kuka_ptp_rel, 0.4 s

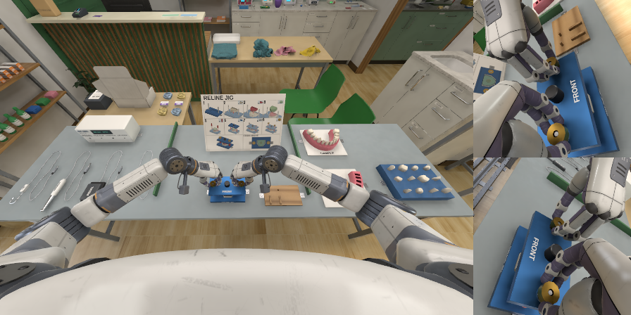R joints 36 33 -62 106 59 -59 -21, 429 -21 93, 0 -1 -100, 21 98 -1, 18, tips 12 30 124, 25 63 125, 7 65 125, -10 41 57, -21 41 52. L joints 27 43 -51 110 63 -59 -27, 431 105 94, 0 0 -100, -29 96 0, 17, tips 19 -31 124, 25 -64 126, 5 -61 124, -9 -40 58, -21 -40 53. Torso joints 872. Base. Head 0 54. Camera 123 0 713, 58 0 -81, 0 -100 0

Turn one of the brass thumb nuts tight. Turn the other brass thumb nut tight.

R: PTP_REL {A1 -10.48, A2 -3.90, A3 5.00, A4 7.97, A5 -31.34, A6 -8.00, A7 37.62}
R: GRIP(2.9)
R: SET_thumb({thumb_x 2.0, thumb_y -0.3, thumb_z 0.6})
R: SET_ring({ring_x -0.9, ring_y 0.8, ring_z -0.3})
R: SET_little({little_x -0.2, little_y 1.0, little_z -0.9})
L: PTP_REL {A1 8.33, A2 -3.93, A3 -4.28, A4 -10.12, A5 16.83, A6 -12.32, A7 -31.79}
L: GRIP(1.7)
L: SET_thumb({thumb_x -3.4, thumb_y 0.6, thumb_z -0.2})
L: SET_middle({middle_x 0.4, middle_y -1.6, middle_z 0.5})
L: SET_ring({ring_x -0.9, ring_y -1.1, ring_z -1.8})
L: SET_little({little_x -0.2, little_y -0.5, little_z -1.1})
